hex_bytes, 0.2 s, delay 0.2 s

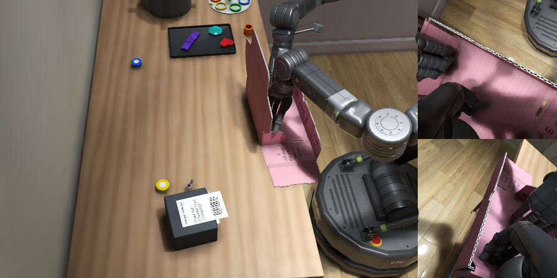R 241 1000 1029, 1 98 18, -2 18 -98, 26, tips 16 25 124, 21 64 125, 5 69 125, -12 73 121, -27 68 109. L 202 993 856, -23 84 -50, -14 -53 -83, 93, tips 15 12 123, 19 -93 128, 4 -100 125, -13 -97 122, -28 -97 106. Base. Camera 1836, 0 78 63, 100 0 0

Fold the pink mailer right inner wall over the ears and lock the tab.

7CF8028028027ED79EEC08048247F18047F07FA8007EB7F58007F280080080080080080080080080080008A800800800800800800800800800800800800800800800800800800
